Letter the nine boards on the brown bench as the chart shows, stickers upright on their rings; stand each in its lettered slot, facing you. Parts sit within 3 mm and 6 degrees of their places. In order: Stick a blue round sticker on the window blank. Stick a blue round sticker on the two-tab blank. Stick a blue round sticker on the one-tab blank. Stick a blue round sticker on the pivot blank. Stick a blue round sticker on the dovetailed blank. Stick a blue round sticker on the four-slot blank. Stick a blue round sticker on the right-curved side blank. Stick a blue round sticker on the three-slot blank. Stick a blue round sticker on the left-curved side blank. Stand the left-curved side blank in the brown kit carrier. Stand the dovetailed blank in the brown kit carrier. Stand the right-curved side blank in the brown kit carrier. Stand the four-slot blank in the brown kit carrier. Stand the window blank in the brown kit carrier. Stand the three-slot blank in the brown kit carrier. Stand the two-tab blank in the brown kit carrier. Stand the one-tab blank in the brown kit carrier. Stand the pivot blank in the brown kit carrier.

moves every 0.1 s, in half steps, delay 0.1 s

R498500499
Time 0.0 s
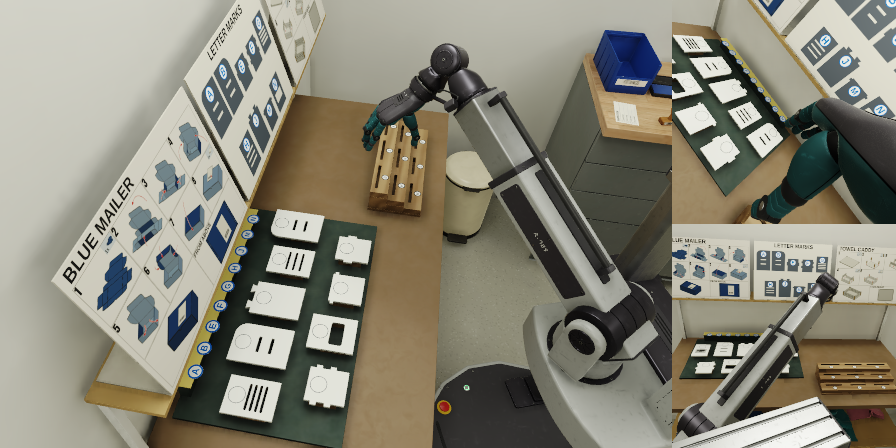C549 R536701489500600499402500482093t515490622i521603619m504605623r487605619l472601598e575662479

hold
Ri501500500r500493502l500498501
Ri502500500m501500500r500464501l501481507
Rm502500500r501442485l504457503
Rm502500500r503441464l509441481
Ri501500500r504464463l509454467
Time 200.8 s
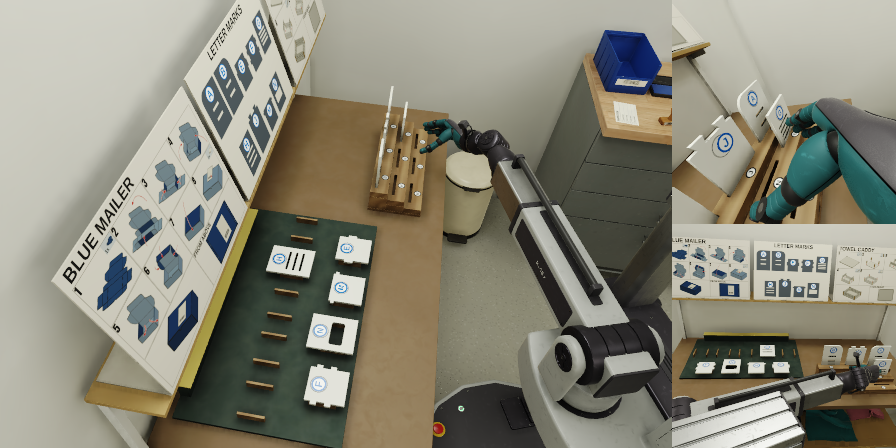C549 R572750553419557515518499598093t515488621i521606618m504607622r488608618l471604597e613724493

R437500385492498463500
R430502388493498465500
R427506388493498470500
R424510391494498471500
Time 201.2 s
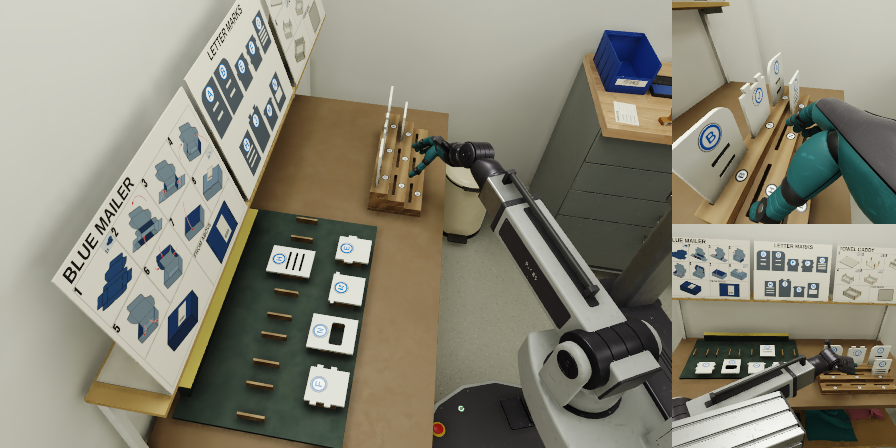C549 R560751529437577512518500598093t515488621i521606618m504607622r488608618l471604597e598716471

R423512392493498473500
R423512392495500474500
R423514392494500475500
R420516393493498477500
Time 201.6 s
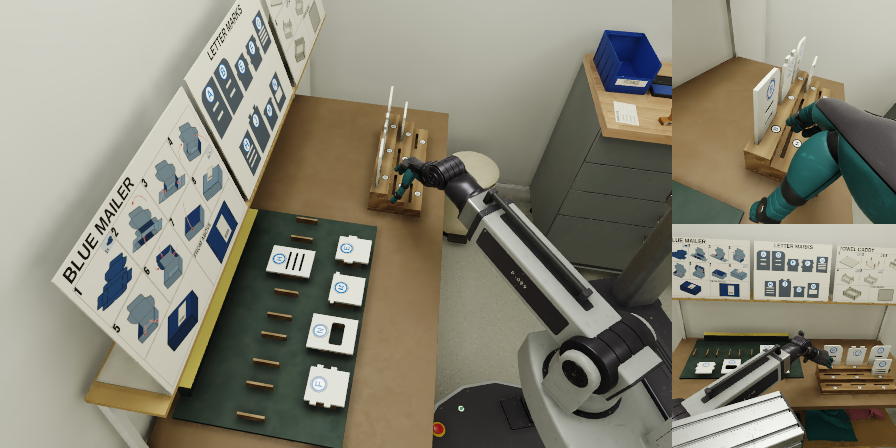C549 R544754503456589509518499598093t515488621i521606618m504607622r488608618l471604597e576713448

R420518393495498478500
R421518391495498478500
R424518391494498480500
R426518390494498482500
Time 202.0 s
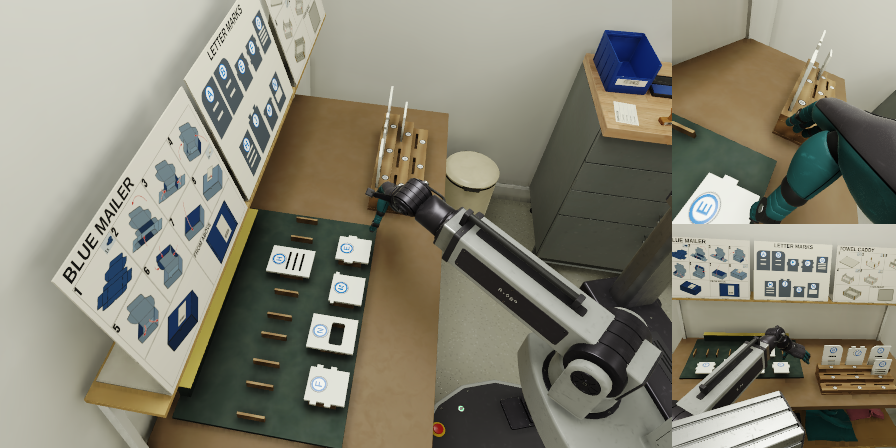C549 R531757483469595507518499598093t515488621i521606618m504607622r488608618l471604597e562713435

R429520389494498482500
R430520388494498482500
R434520385494500482500
R438518383495500485500
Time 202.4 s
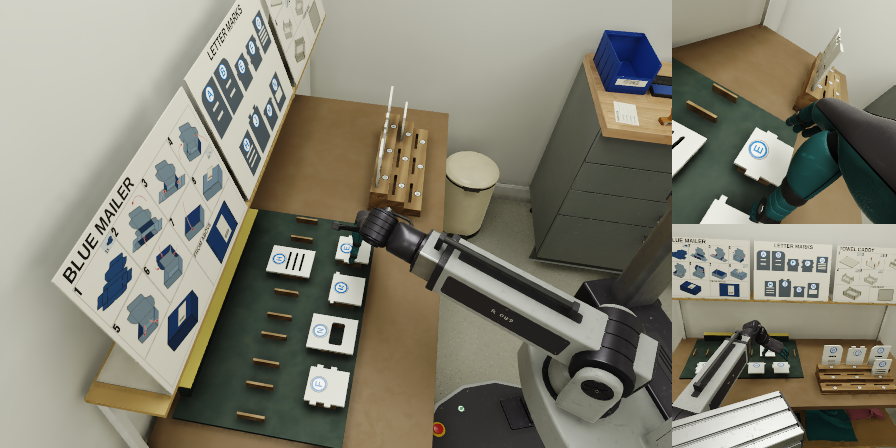C549 R515761457483599504518499598093t515488621i521606618m504607622r488608618l471604597e542715413

R440518382495498485500
R447520384494498487500
R451522384494498487500
R461520395496500488500
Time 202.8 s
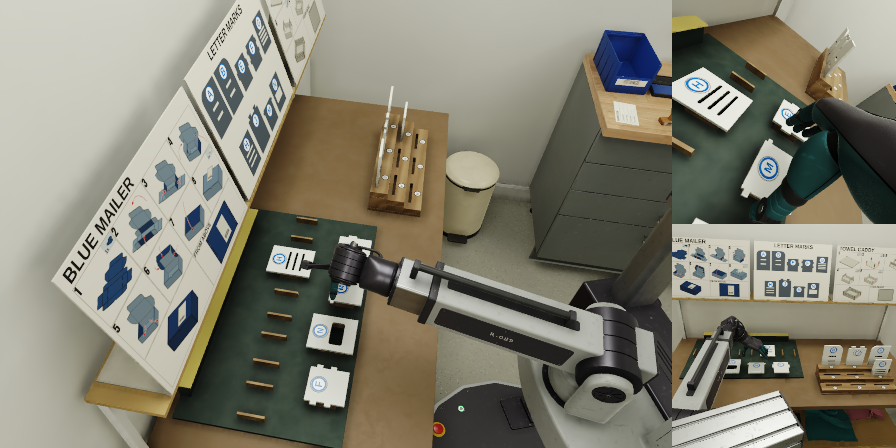C549 R505764435492600503518499598093t515488621i521606618m504607622r488608618l471604597e532717399

R469520409496500491500
R477520423
R483522436496498495500
R488524453
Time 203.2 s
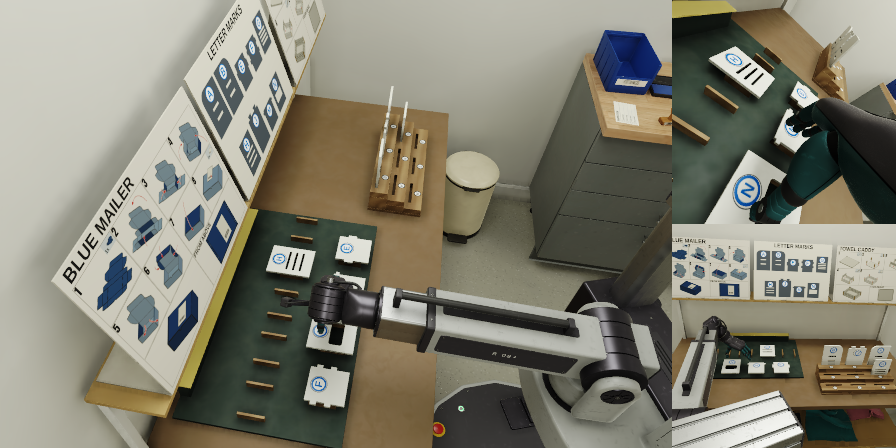C549 R499768416498600502518499598093t515488621i521606618m504607622r488608618l471604597e523719383

R491526469497500498500
R495520481
R497510493498500499500
R498502499
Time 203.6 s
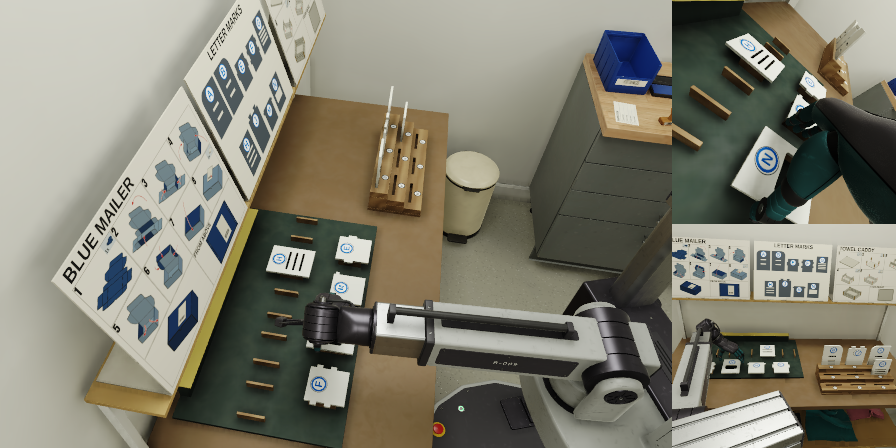C549 R498773408500600500518500598093t515488621i521606618m504607622r488608618l471604597e521723378

hold
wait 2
R499502502
R501502503
R501502503
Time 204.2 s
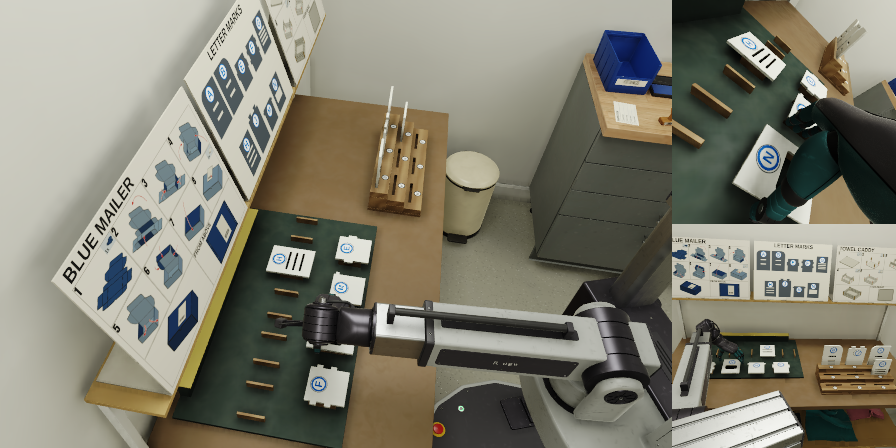C549 R498774408500600500518500598093t515488621i521606618m504607622r488608618l471604597e521723378

hold
hold
R497514501
R496526500501498498500t500503501i500496501m500499501r500499501l500497502
